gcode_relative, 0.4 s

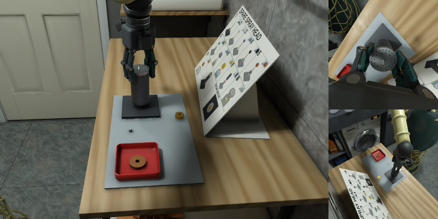R 644 243 137, 0 1 -100, 89 45 0, 55. Camera 644 -502 540, 8 80 -59, 100 -9 2

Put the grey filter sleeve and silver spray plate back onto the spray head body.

G91 G1 X0.1 Y-0.1 Z-1.0 A0.0 B0.0 C0.0 S70.5
